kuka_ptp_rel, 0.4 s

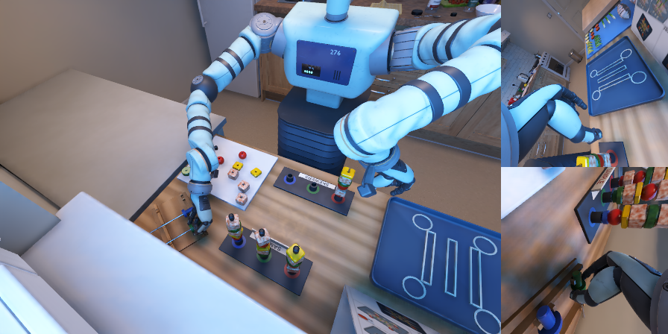R joints 75 34 -63 62 63 -51 -14, 719 -130 29, 53 -40 -75, 45 88 -16, 12, tips 13 21 105, 13 54 106, 6 37 60. L joints 123 57 -115 86 -115 134 -71, 497 273 199, -4 -8 -100, 50 -86 5, 28, tips 13 -11 105, 12 -67 106, 6 -37 62. Torso joints 228. Base. Camera 857 199 634, -52 -38 -77, -51 86 -8

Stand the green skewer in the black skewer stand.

R: PTP_REL {A1 2.58, A2 3.22, A3 1.50, A4 6.15, A5 3.32, A6 -6.73, A7 3.46}
R: GRIP(0.0)
R: SET_thumb({thumb_x -0.6, thumb_y 0.8, thumb_z -1.4})
R: SET_middle({middle_x 0.1, middle_y 0.1, middle_z -3.2})
L: PTP_REL {A1 -5.60, A2 -4.50, A3 13.70, A4 -1.35, A5 9.44, A6 -8.91, A7 -0.67}
